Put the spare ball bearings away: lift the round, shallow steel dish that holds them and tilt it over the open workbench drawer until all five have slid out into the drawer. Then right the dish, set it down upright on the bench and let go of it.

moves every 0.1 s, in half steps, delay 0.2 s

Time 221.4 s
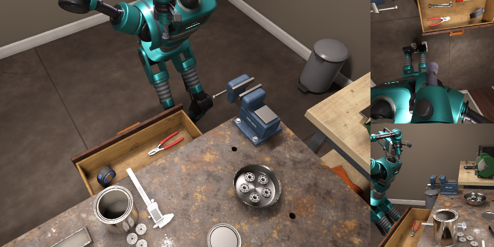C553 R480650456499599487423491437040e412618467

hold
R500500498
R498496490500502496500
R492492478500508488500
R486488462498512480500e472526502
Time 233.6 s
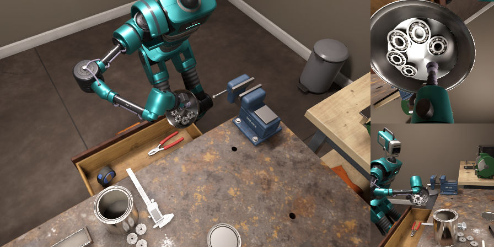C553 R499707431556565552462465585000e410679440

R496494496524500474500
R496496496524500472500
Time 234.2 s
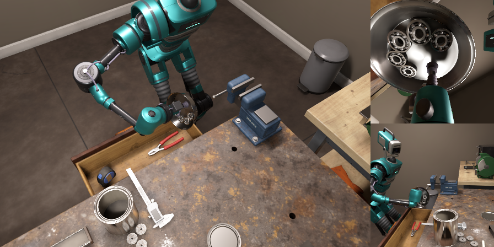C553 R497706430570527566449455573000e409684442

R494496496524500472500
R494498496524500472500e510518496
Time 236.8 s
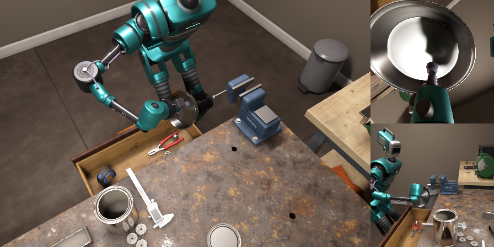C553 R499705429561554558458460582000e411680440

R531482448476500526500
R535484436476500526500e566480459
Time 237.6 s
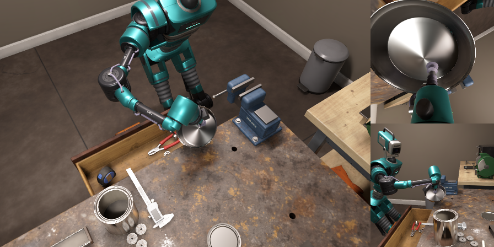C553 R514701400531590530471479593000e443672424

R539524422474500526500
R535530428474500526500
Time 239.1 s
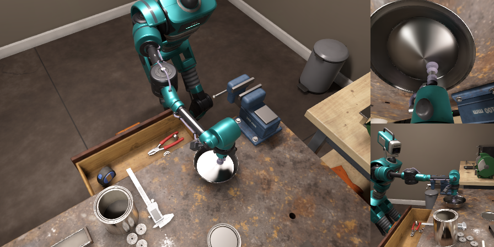C553 R526716374500600500474500597000e479670426

R498466502492500496500
R496450506486500492500
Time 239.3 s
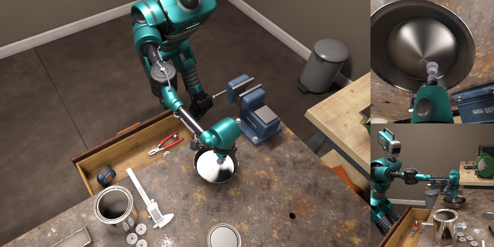C553 R526715374501600499474501597040e477669425

R490434514482500490500
R486424524480500490500
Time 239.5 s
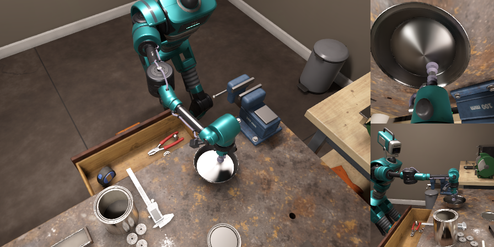C553 R526710375503600495474505597040e472666424

R482424536480500488500
R475432544480500488500
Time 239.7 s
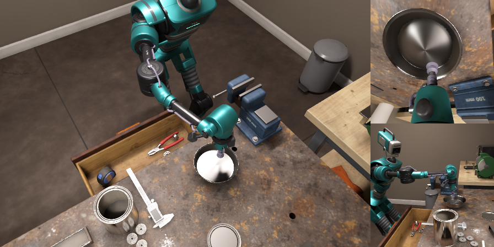C553 R525703377507599487475514596040e463662423

R473446546482500490500
R478458542484498492500
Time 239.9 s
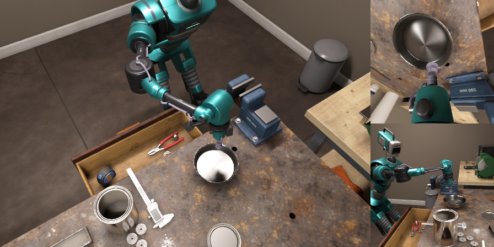C553 R523694381511597479476523594040e454659423

R484474530490498494500
R490486520494500496500
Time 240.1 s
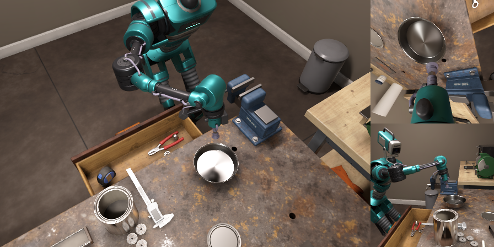C553 R520689386515595472477531592040e448657424

R496494510
hold
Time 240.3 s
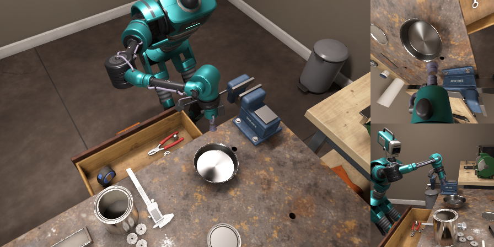C553 R518686389517594469477534591040e445657425

hold
hold
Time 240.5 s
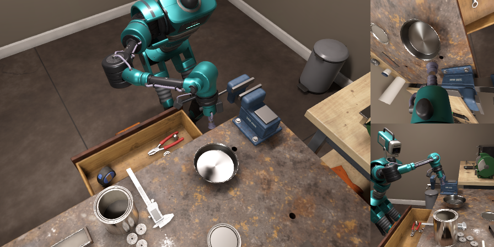C553 R518686390518593468478535591040e444657425

hold
hold
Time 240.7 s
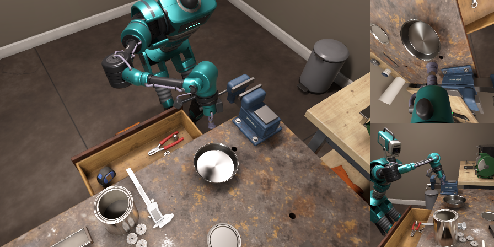C553 R518686390518593468477535591040e445657425

hold
hold
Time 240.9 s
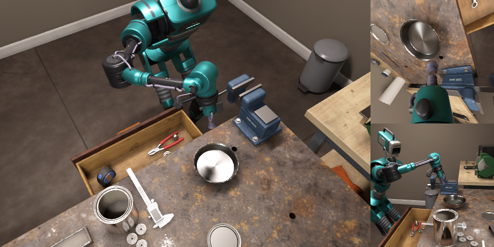C553 R518686390517593468477535591040e445657425

hold
hold
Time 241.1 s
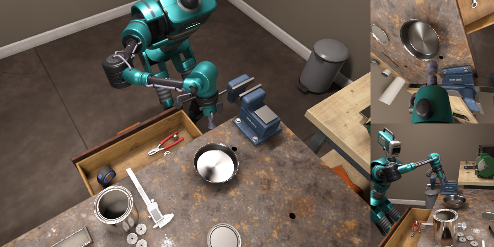C553 R518686390517593468477535591040e445657425

hold
hold
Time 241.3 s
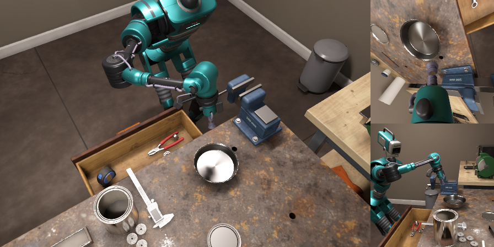C553 R518686390517593468477535591040e445657425

done
